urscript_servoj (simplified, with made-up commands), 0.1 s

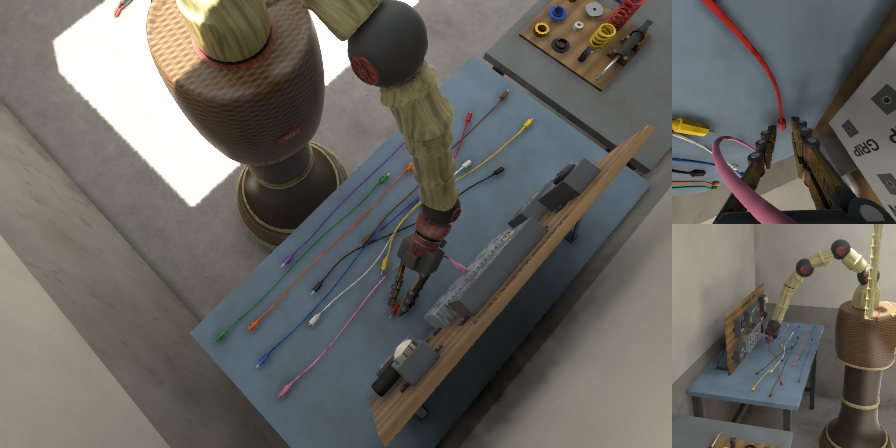R joints -19 49 59 51 93 -46 -1, 680 9 30, 42 -62 -66, 90 26 33, 24. Torso joints 422. Base. Camera 679 -134 1046, -25 12 -96, 55 83 -4
servoj([-0.3276, 0.8632, 1.0297, 0.8817, 1.6308, -0.8111, -0.0260])
rq_move(209)
set_torso([0.422])
set_base([0.000, 0.000, 0.0000])

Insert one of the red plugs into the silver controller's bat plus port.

servoj([-0.3255, 0.8697, 1.0323, 0.8760, 1.6248, -0.8016, -0.0151])
